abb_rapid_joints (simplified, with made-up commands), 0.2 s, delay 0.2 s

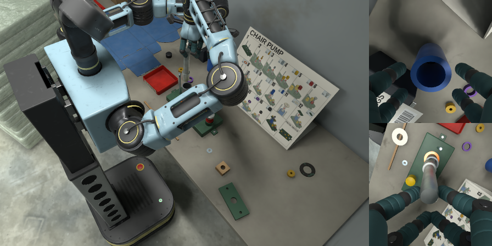R joints 117 19 -86 93 116 -101 45, 399 -14 310, -1 -2 -100, 84 54 -1, 16, tips 18 -17 130, 19 15 131, -19 6 131, -19 -4 131. L joints 90 11 -92 46 -88 89 -103, 614 115 112, 0 0 -100, -74 -68 0, 57, tips 18 37 131, 19 -37 131, -19 -37 131, -19 36 131. Torso joints 672. Base. Camera -36 -631 999, 30 46 -83, 84 -54 0
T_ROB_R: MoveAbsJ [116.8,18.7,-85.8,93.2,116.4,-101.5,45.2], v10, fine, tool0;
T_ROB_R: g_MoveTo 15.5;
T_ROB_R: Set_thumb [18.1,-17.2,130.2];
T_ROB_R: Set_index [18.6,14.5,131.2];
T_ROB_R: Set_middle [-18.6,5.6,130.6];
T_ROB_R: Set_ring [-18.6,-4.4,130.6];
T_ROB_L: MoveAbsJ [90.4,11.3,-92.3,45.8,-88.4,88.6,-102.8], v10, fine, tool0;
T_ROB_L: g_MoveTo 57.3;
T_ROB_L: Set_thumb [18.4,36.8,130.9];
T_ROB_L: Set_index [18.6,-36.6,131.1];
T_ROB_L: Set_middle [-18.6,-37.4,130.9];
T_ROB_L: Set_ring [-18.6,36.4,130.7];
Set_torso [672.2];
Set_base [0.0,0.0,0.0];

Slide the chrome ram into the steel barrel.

T_ROB_R: MoveAbsJ [113.8,19.5,-88.2,97.0,113.6,-96.9,46.4], v80, fine, tool0;
T_ROB_R: g_MoveTo 0.8;
T_ROB_R: Set_thumb [18.2,-0.4,123.3];
T_ROB_R: Set_index [18.6,-12.2,117.6];
T_ROB_R: Set_middle [-18.6,-19.4,115.5];
T_ROB_R: Set_ring [-18.6,21.4,114.7];
T_ROB_L: MoveAbsJ [90.4,11.5,-92.3,46.2,-88.5,88.6,-102.6], v10, fine, tool0;
T_ROB_L: g_MoveTo 57.4;
T_ROB_L: Set_thumb [18.4,37.0,130.9];
T_ROB_L: Set_index [18.6,-37.0,131.1];
T_ROB_L: Set_middle [-18.6,-37.0,130.9];
T_ROB_L: Set_ring [-18.6,36.8,130.8];
Set_base [0.0,-0.1,0.0];
